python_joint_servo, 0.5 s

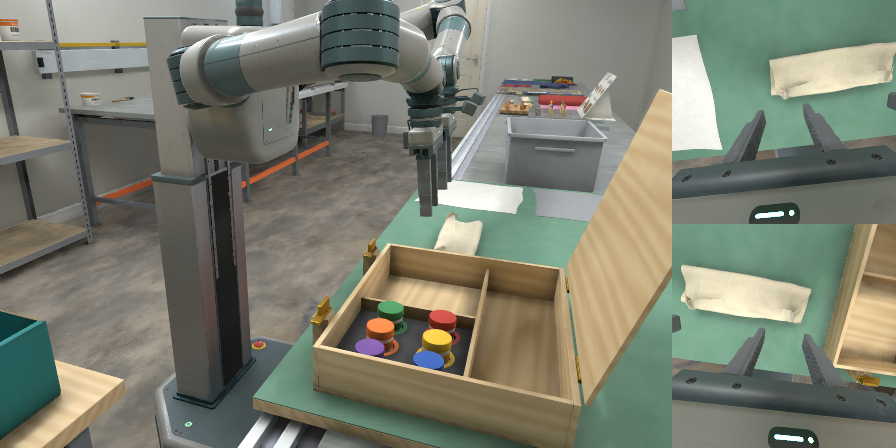R joints 102 30 -104 122 -92 78 -88, 511 -94 121, 11 0 -99, 1 -100 0, 63. L joints 112 29 -117 123 -88 66 -89, 510 114 120, 10 0 -99, 0 -100 0, 63. Torso joints 670. Base. Camera 670 -1105 447, -32 88 -35, 94 34 1
right.servo_j([1.781, 0.519, -1.815, 2.136, -1.603, 1.359, -1.541])
right.gripper.move(0.063)
left.servo_j([1.960, 0.510, -2.045, 2.154, -1.541, 1.160, -1.561])
left.gripper.move(0.063)
torso.move(0.670)
base.move(0.000, 0.000, 0.000)

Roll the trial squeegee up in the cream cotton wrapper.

right.servo_j([1.690, 0.469, -1.831, 1.872, -1.552, 1.332, -1.761])
left.servo_j([1.848, 0.427, -2.053, 1.881, -1.451, 1.146, -1.767])
torso.move(0.669)
